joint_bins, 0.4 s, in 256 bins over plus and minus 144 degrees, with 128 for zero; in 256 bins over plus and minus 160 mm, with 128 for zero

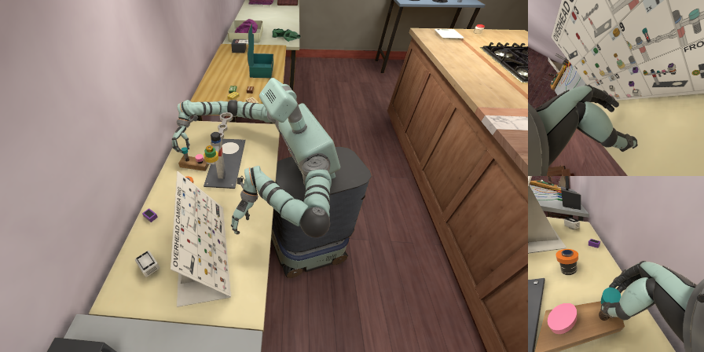R joints 71 66 -24 86 121 -83 39, 650 -234 864, -19 47 -87, 93 38 1, 25, tips 13 20 104, 18 57 105, 3 58 105. L joints 106 93 -71 139 116 -126 151, 476 297 860, -6 5 -100, -77 -63 1, 59, tips 13 -3 105, 18 -75 105, 3 -75 106. Torso joints 79. Base. Camera 571 947 1762, -20 -68 -70, -96 29 -1

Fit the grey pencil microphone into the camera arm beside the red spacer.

133 129 127 127 131 124 131 34 128 128 128 128 128 128 128 128 128 128 128 128 128 128 128 128 188 128 128 128 128 128 128 128 128 128 128 128 128 128
